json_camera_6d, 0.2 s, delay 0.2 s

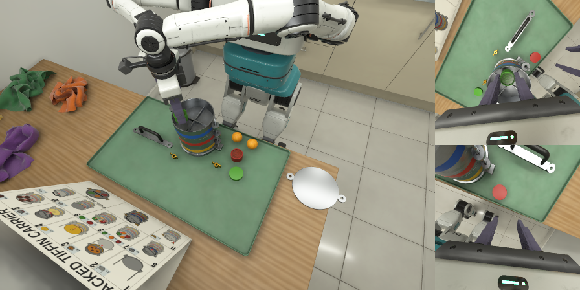R -185 -222 849, 8 51 85, -97 -16 18, 55. L -116 -96 664, 8 51 85, -29 -81 51, 40. Base. Camera 679, -7 -51 -85
{"right": {"position": [-0.185, -0.222, 0.849], "rotation": [-0.229, 0.844, -0.485, -0.970, -0.157, 0.185], "gripper": 0.055}, "left": {"position": [-0.116, -0.096, 0.664], "rotation": [-0.954, 0.289, -0.085, -0.290, -0.808, 0.513], "gripper": 0.040}, "base": [0.000, 0.000, 0.000]}

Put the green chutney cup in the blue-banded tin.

{"right": {"position": [-0.185, -0.222, 0.848], "rotation": [-0.230, 0.843, -0.485, -0.970, -0.158, 0.185], "gripper": 0.055}, "left": {"position": [-0.116, -0.091, 0.671], "rotation": [-0.954, 0.286, -0.085, -0.288, -0.809, 0.513], "gripper": 0.036}, "base": [0.000, 0.000, 0.000]}
